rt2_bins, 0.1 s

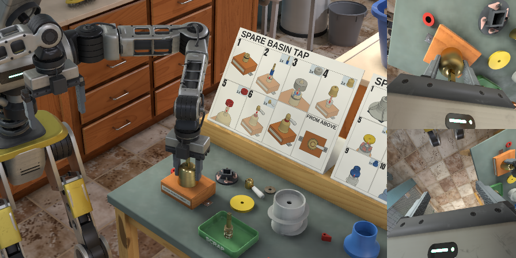R 341 -6 341, 0 0 -100, 0 100 0, 110. L 400 316 69, 0 0 -100, 85 53 0, 50. Base. Camera 1459 -408 1052, -69 48 -55, 57 82 0

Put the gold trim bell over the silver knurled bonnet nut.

0 128 128 128 128 128 128 0 128 128 128 128 128 128 106 128 128 128
